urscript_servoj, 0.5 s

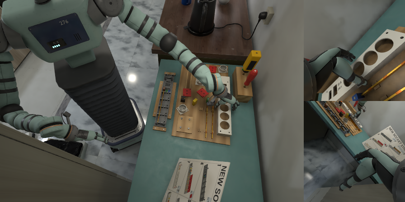R joints 34 29 -38 101 75 -82 12, 439 -50 109, 0 0 -100, 47 88 0, 81, tips 13 -10 103, 18 89 104, 3 90 105. L joints 29 44 -7 53 35 -72 73, 519 589 51, 0 1 -100, -55 -83 0, 70, tips 12 2 105, 18 -80 105, 3 -80 105. Torso joints 370. Base. Camera 769 163 819, -50 12 -86, 38 92 -9
servoj([0.5965, 0.4985, -0.6654, 1.7688, 1.3014, -1.4297, 0.2161]) # right
rq_move(0) # right
set_thumb([0.013, -0.010, 0.103]) # right
set_index([0.018, 0.089, 0.104]) # right
set_middle([0.003, 0.090, 0.105]) # right
servoj([0.5144, 0.7732, -0.1163, 0.9315, 0.6093, -1.2500, 1.2683]) # left
rq_move(34) # left
set_thumb([0.012, 0.002, 0.105]) # left
set_index([0.018, -0.080, 0.105]) # left
set_middle([0.003, -0.080, 0.105]) # left
set_torso([0.370])
set_base([0.000, 0.000, 0.0000])

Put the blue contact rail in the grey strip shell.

servoj([0.5200, 0.7602, -0.1297, 0.8817, 0.5917, -1.1886, 1.2470]) # left
set_thumb([0.013, 0.002, 0.105]) # left
set_index([0.018, -0.081, 0.105]) # left
set_base([0.000, 0.000, 0.0004])
